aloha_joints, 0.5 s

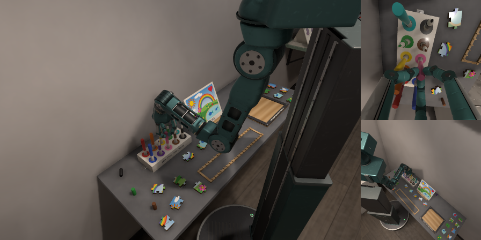R joints 26 7 109 -20 -83 -152, 404 -203 140, -3 1 -100, -53 85 3, 10, tips 0 -13 151, 12 7 152, -12 7 151. Torso joints 786. Base. Camera 204 564 873, 12 -76 -64, -99 -11 -7
[0.457, 0.127, 1.909, -0.356, -1.457, -2.656, 0.07, 0.000, -0.013, 0.151, 0.012, 0.007, 0.152, -0.012, 0.007, 0.151, 0.786, 0.000, 0.000, 0.000]

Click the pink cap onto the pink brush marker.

[0.456, 0.126, 1.917, -0.356, -1.463, -2.659, 0.09, 0.000, 0.006, 0.140, -0.017, -0.008, 0.129, 0.017, -0.008, 0.130, 0.786, 0.000, 0.000, 0.000]
